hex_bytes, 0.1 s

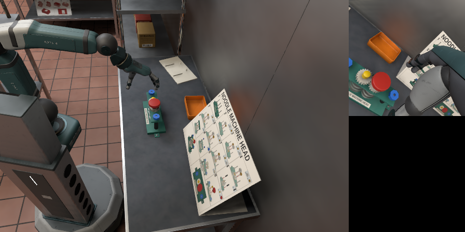R -93 641 754, 1 100 0, 99 -1 12, 96, tips 15 -12 123, 24 106 124, 6 106 125. Base. Camera 883, 5 73 68, 100 -7 0

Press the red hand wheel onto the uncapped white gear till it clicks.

7E97C47C47F77FA814000800800800800800800800800800800800800
